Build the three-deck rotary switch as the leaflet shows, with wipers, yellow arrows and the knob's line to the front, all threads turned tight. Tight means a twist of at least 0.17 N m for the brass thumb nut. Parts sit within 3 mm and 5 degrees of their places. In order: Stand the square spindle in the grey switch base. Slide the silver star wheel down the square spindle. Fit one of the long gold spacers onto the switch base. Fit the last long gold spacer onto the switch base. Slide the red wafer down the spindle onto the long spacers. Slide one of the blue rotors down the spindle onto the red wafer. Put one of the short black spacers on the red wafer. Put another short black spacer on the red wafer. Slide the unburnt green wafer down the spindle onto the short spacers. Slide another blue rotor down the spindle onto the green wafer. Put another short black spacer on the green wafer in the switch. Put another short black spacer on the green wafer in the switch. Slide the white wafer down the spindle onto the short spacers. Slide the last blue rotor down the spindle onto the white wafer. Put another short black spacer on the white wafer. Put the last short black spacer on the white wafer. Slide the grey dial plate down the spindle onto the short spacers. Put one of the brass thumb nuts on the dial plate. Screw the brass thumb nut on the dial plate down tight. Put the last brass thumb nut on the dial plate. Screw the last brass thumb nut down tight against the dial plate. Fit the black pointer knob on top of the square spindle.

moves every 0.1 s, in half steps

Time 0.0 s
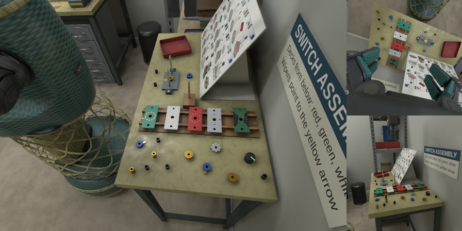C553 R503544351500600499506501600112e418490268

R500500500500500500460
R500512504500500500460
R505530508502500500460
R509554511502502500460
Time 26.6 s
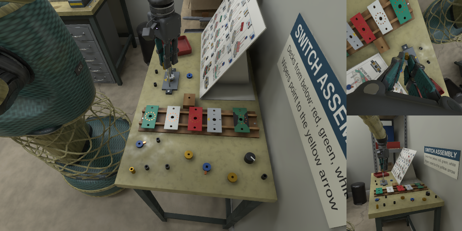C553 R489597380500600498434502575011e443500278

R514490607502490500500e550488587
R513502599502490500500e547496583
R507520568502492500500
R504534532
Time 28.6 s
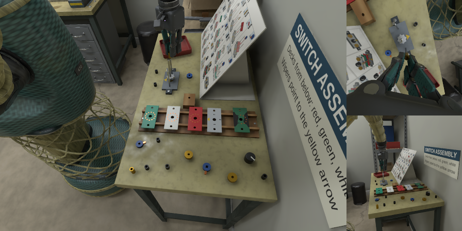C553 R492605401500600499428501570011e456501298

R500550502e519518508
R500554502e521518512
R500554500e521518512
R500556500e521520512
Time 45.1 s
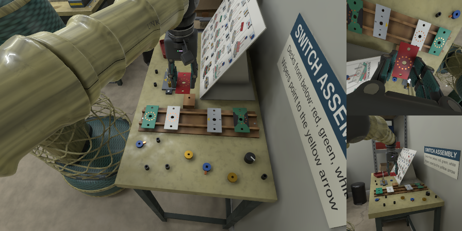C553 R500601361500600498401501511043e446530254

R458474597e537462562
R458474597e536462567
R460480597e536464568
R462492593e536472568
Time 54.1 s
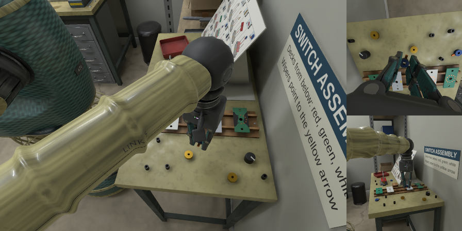C553 R510609315500600498413501549020e424543232

R475478583500536500500e531472529
R475482581502536500500
R477482579502536500500
R478482575500536502500
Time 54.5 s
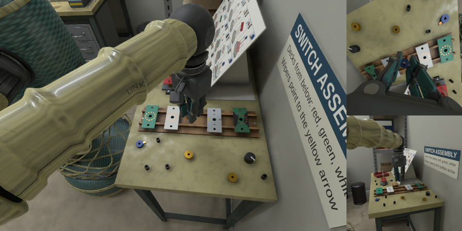C553 R505605332501600498430502571020e431536239

R478484575500536502500e530468535
R480484573502536500500e528470537
R478482573502536500500e526466539
R478482575500536500500e529462545
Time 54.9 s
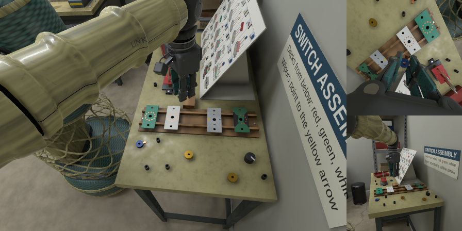C553 R501602346500600498449501586020e437528248

R478484577500536500500e528460549
R478482577500536500500e526458551
R477480579502536500500e524456556
R475480585502536500500e525454562
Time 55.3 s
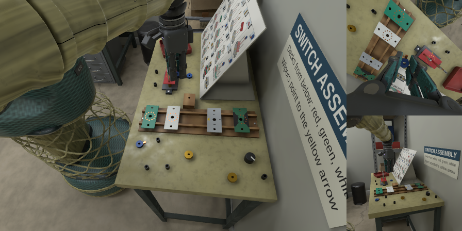C553 R495597365500600498479502598020e443518260

R474482589500536500500e528454569
R472488594500536500500e529454577
R472500592502532502500e529460577
R481520564502522502500e524480554
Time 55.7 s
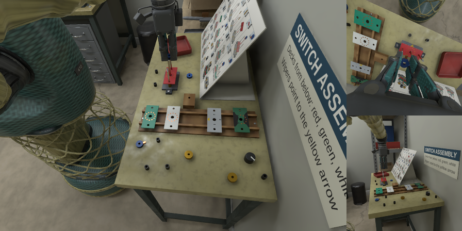C553 R489595385500600498505502600020e450508277

R493532529502512500500e519500526
R499526506
hold
hold
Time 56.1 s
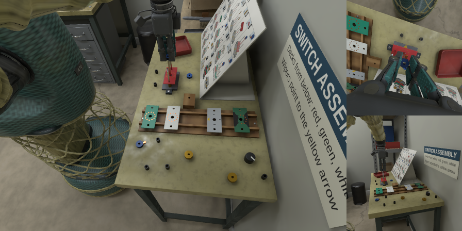C553 R488600389500600499511501599020e452508281

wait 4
R500500500
hold
hold
R500504500500498500500
R500508500500496500500
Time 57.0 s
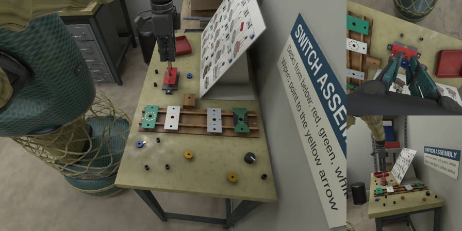C553 R488600389500600499509501600020e452508281

R500508500
R498508500
R498510500
R500510500
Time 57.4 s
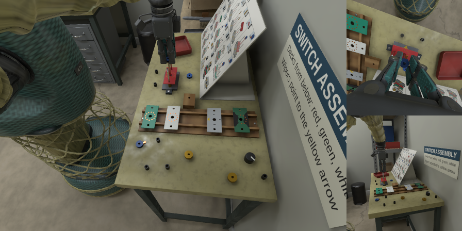C553 R488603389500600499509501600020e453509281

R500506500
hold
hold
R500520502e508510503
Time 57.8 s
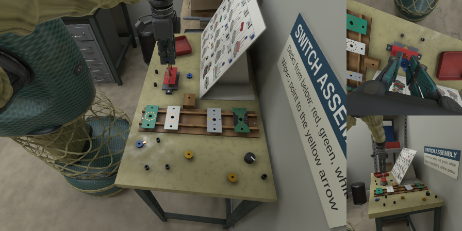C553 R488603389500600499509501600020e453509281

R500542502e517518506
R502556500e521522508
R502558500e521522508
R502552500e519518508
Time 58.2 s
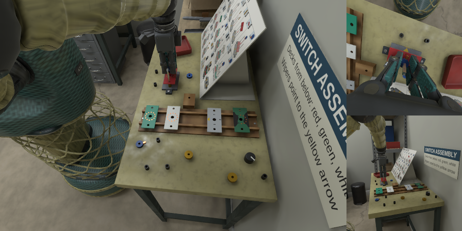C553 R488615389499600499508501600020e457513282

R502538500500500500510e515514504
R500520500500500498507e508508503
Re502502502
R500500500
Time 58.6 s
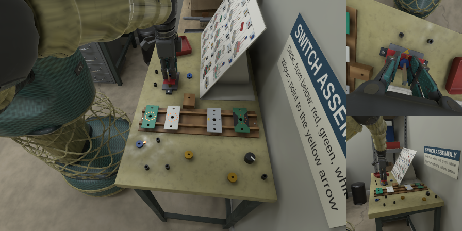C553 R488619389500600499508501600027e459515283

R500498500500500500500
hold
hold
R500476502
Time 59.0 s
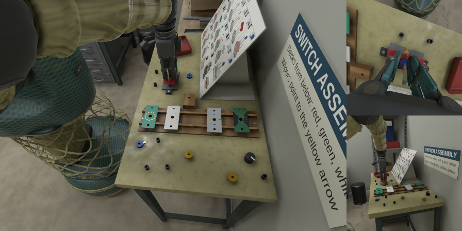C553 R488619389500600499508501600027e459515283

R500450502
R498420500e471474489
R500404496e466474482
R499410470500496500500e456480463
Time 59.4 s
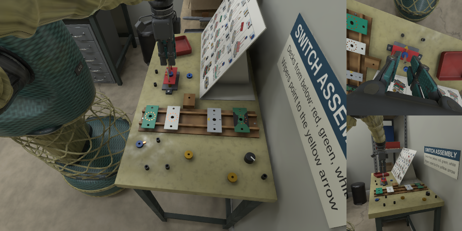C553 R488603389500600499509501600027e453509280

R498428442500492500500e449492441
R497456416500490502500e447512421
R497480400500490502500e444528414
R496496394498488500500e442538410
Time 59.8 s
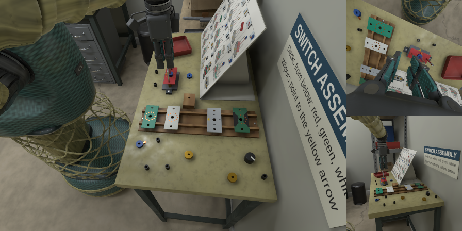C553 R487592369500600499501501600027e441511264

R496500392498486500500e440542412
R496500392498486500500e438544416
R496502392498486500500e435546421
R496502392498486500500e433550425
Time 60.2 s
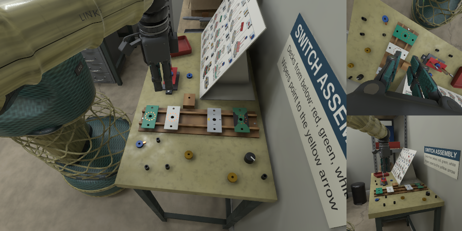C553 R486592345500600499490501599027e427521245

R496500392498484500500e432554429
R498502392498484500500e432554435
R498502392498486500500e433556441
R498500392498486500500e434556447
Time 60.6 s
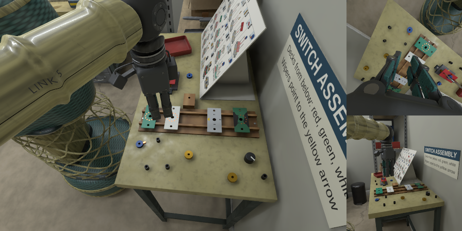C553 R486592324500600499480501598027e412534230

R500500391498484500500e434556453
R506502393498486500500e441554460
R511508402498486500500
R523538449498486500500
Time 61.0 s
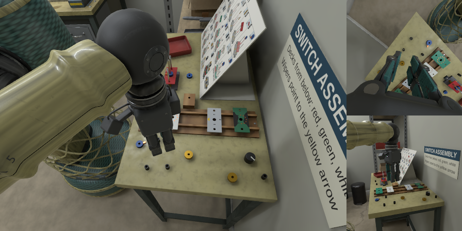C553 R487594300500600500468500595027e399546221

R530570499498488500500
R526594515496490500500
R509598509498490500500e520530498
R498580502500494498500
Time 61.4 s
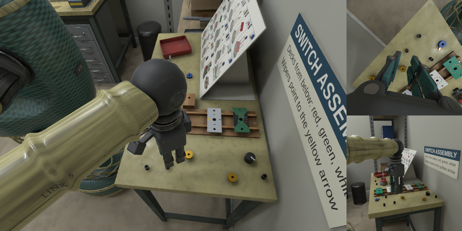C553 R491613301499600499460501592027e403550221

R500558500500496498500
R500528502
hold
hold
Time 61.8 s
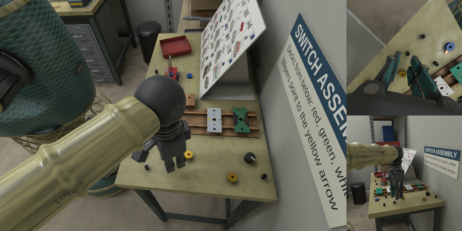C553 R491619301500600499459501591027e404552221

hold
R501518506
R499534510
R499538506
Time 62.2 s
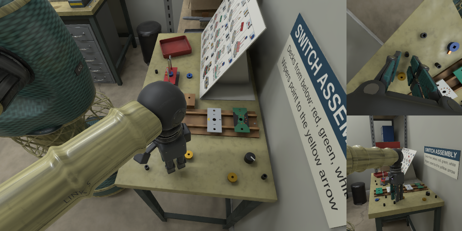C553 R491624302500600499459501591027e405553221

R498532502
R498518502
hold
hold
R500500502500500500481
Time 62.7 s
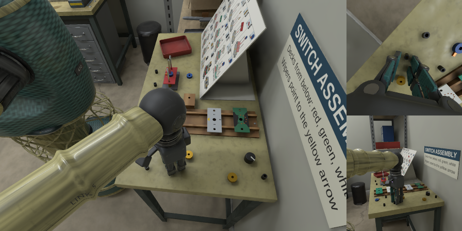C553 R491627302500600499459501591027e405554221

hold
hold
R498498500
hold
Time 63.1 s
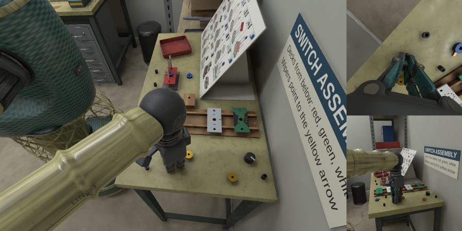C553 R491627303500600499459501591010e405554221

hold
hold
hold
R500476502
R501452506
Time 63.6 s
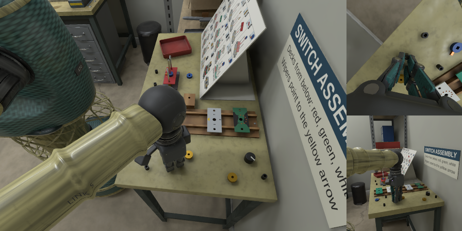C553 R491624303500600499459501591010e405553221

R501434524e509476509
R501428548500498500500e524462519
R502440576e546452531
R503458596500498500500e561448542
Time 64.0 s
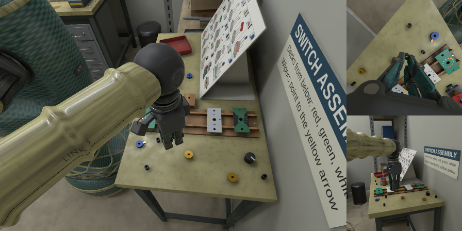C553 R491610315500600499458501591010e410545225

R501474602500496500500e568448551
R501480602e568450555
R501482604502496502500e569452559
R502480606e567452563
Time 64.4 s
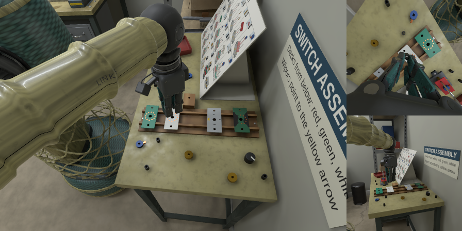C553 R492606335500600498456501590010e425533237

R501480604500496500500e566456565
R501480604e564458569
R503482604502496500500e562462572
R503482604e559464576
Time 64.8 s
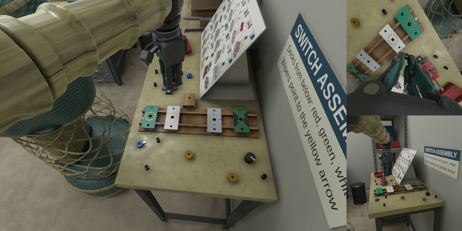C553 R492601360500600498453502588010e440524253

R501482602502498500500e555466578
R501480604502496500500e553468581
R503480604e551470583
R503484604502496500500e548474585
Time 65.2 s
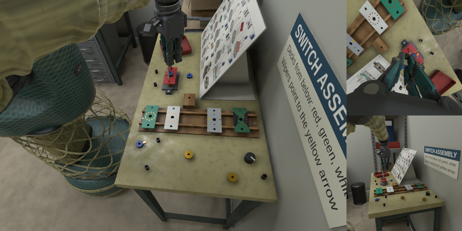C553 R493597380500600498452501588010e452516271

R501494602e546480587
R500504595500498500500e543488584
R503522562
R501534530
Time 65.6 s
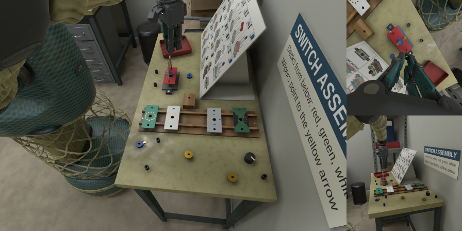C553 R493600400500600498450502587010e461513289

R501524506
R500508500502500500500
hold
hold
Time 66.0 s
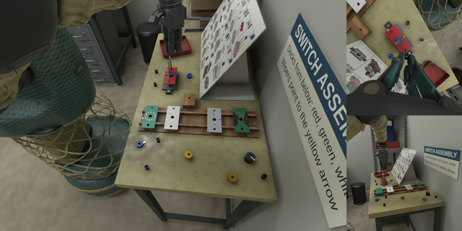C553 R493602401500600499450501587010e462514290

R502504500
R502508500
R502508500
R500508500
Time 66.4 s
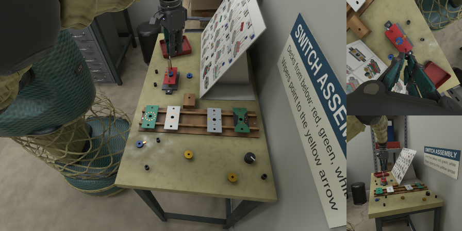C553 R493603401500600499450501587010e462514290

R500510500
R500510500
R500506500
hold
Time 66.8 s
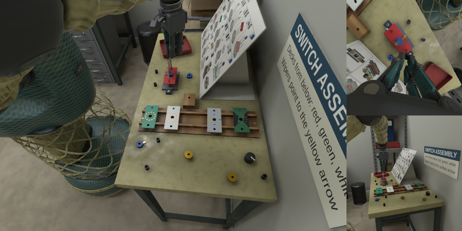C553 R493605400500600499450501587010e463515290

hold
R500518502e510514499
R500538502
R500550500
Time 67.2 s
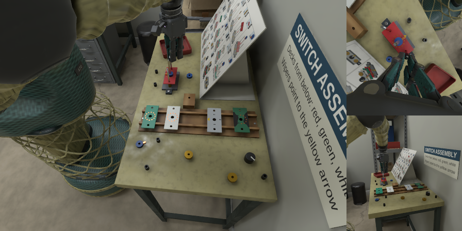C553 R493611401500600499450501587011e465517290

R498550500e515520504
R498542500e514520502
R500530500500500500507
R500516500
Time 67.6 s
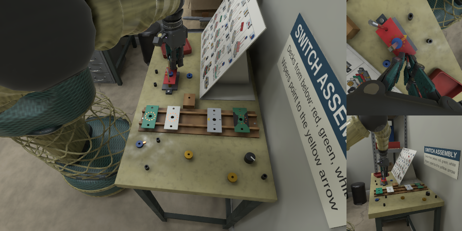C553 R493619400500600498450501587014e467520291

hold
hold
hold
hold
R500476502
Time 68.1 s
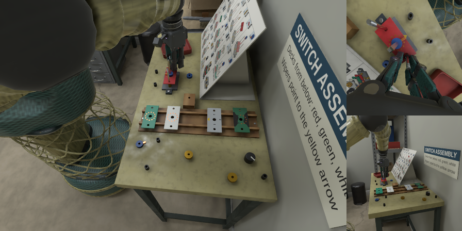C553 R493619400500600499450501587018e468521291

R500450502e485482494
R500422500e477474488
R500406496500500500508e470466485
R495410472e460470466
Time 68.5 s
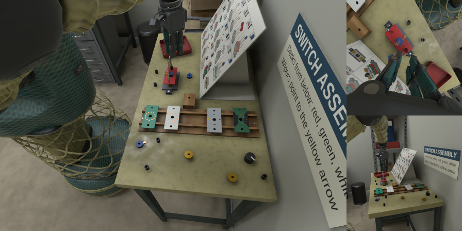C553 R493604400500600499450501587021e463515289

R492426445e453480443
R489454419e449498423
R487478403e446510411
R487496397e444520408
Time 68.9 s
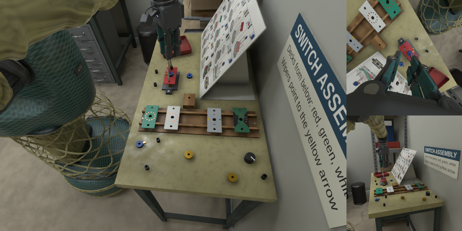C553 R491593384500600499450501587026e451514273

R486500395e440524410
R486502395498508500500e436526414
R486500395498520500500e432526417
R486500395498528500500e427526422
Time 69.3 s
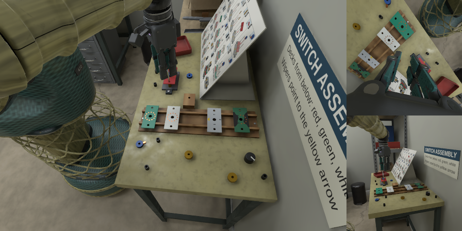C553 R488592361500600499457501590026e437519254

R486500395498532500500e425528426
R485502397498536500500e424532430
R485502399498538500500e425534436
R487500399498536500500e425538440
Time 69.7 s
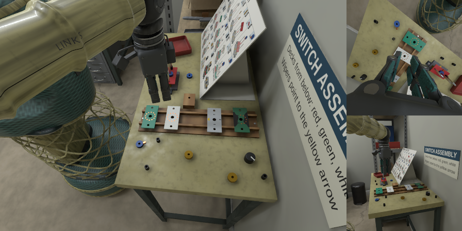C553 R484592335500600499485501599026e420527238

R487500397498536500500e423544440
R485500397498534500500e423550444
R484502395498530500500e424556448
R482500393498520500500e424562452
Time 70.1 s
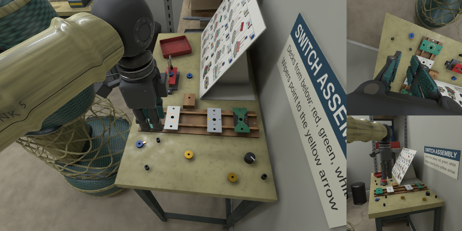C553 R481592312500600500508500600026e403538225

R481508399498510500500
R481538434
R482572468
R489594491
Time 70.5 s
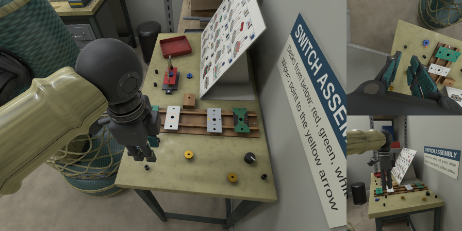C553 R477603300500600499510501599026e391551217

R496598498
R500578500
R500552500e504518498
R498526502e502514498
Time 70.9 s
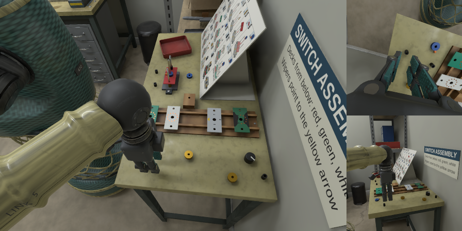C553 R477619300500600499510501599026e391556216

Re502506500
hold
hold
R500516502
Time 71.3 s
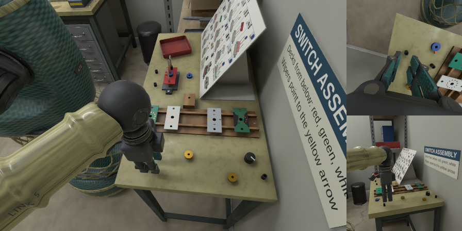C553 R477619300500600499510501599026e391557216

R500534502
R500538502
R500532502
R500518502
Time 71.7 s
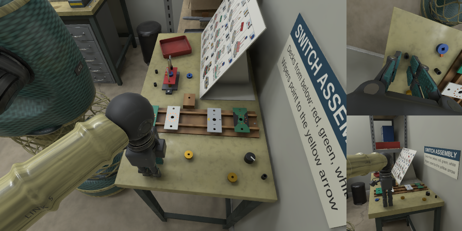C553 R477626300500600499510501599026e392558216

hold
hold
R500500500500500500482
R500500500
hold
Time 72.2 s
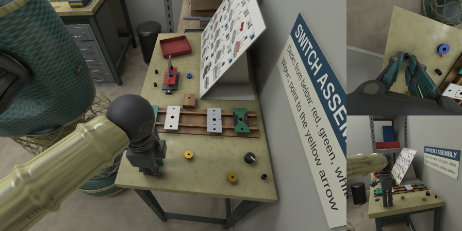C553 R477627300500600499510501599011e392559216

hold
hold
hold
R500476502
R501450506500502500500
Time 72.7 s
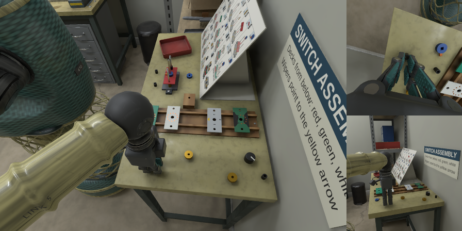C553 R477625300500600499510501599011e392558216

R503430528500508500500
R508424553498514500500e541446524
R515438579498518502500e564432535
R519458597500520502500e577426546
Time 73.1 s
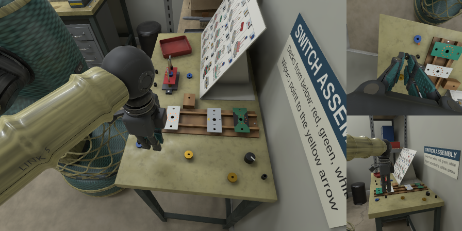C553 R478611310500600498520502598011e400547221

R520470604502524500500
R518474605502526500500
R518474605502526500500e578430566
R520476606502526500500e576436570
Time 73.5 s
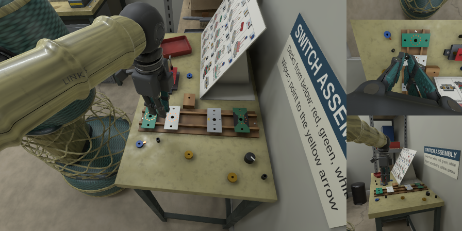C553 R483604336500600498540502592011e418530235

R520476606502526500500e573440574
R520476606502526500500e567442579
R518476607502526500500e564444584
R518478605502524500500e560450586
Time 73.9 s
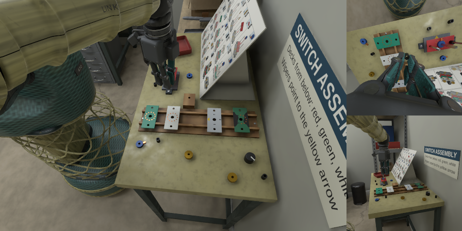C553 R487598359499600498557502582011e433516253

R520486604502520498500e558456588
R519498599502518498500e556466586
R514518569502514500500e543486560
R506532534e527502529
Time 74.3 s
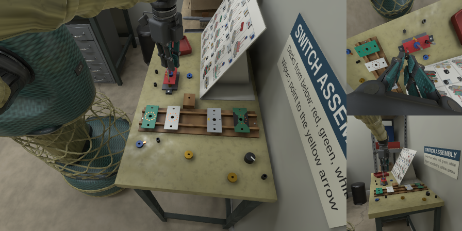C553 R490600377499600498566502575011e445509271

R503524508502502500500e513506509
Re504504500
hold
hold
